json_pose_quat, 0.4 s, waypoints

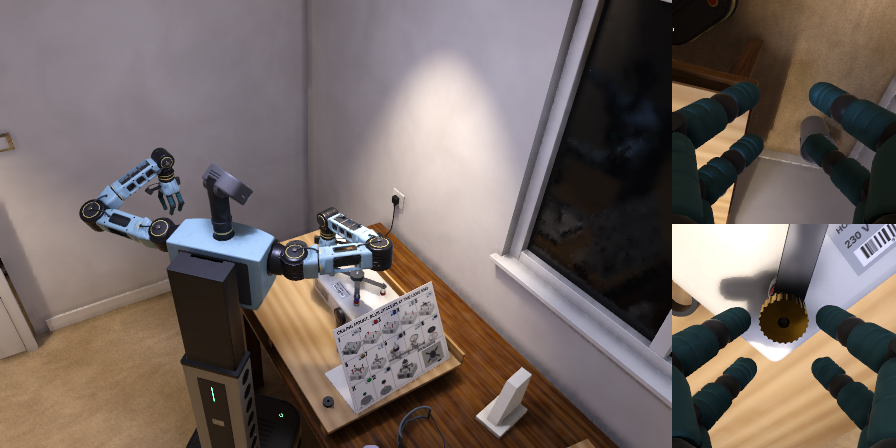R 384 -254 233, 0 0 -100, -100 -5 0, 37, tips 18 -27 131, 19 27 131, -19 26 131, -19 -26 131. L 331 372 400, 0 0 -100, 49 87 0, 28, tips 19 22 131, 19 -22 131, -19 -21 131, -19 21 131. Base. Camera -1129 -682 1607, 77 20 -60, 27 -96 3
{"right": {"position": [0.384, -0.254, 0.233], "rotation": [0.002, -0.726, 0.688, 0.000], "gripper": 0.037, "thumb": [0.018, -0.027, 0.131], "index": [0.019, 0.027, 0.131], "middle": [-0.019, 0.026, 0.131], "ring": [-0.019, -0.026, 0.131]}, "left": {"position": [0.331, 0.372, 0.400], "rotation": [0.000, 0.256, 0.967, 0.001], "gripper": 0.028, "thumb": [0.019, 0.022, 0.131], "index": [0.019, -0.022, 0.131], "middle": [-0.019, -0.021, 0.131], "ring": [-0.019, 0.021, 0.131]}, "base": [0.000, 0.000, 0.000]}

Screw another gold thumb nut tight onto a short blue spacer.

{"right": {"position": [0.372, -0.259, 0.233], "rotation": [0.001, -0.906, 0.423, 0.001], "index": [0.019, 0.026, 0.131]}, "left": {"position": [0.331, 0.372, 0.399], "middle": [-0.019, -0.022, 0.131], "ring": [-0.019, 0.021, 0.130]}}
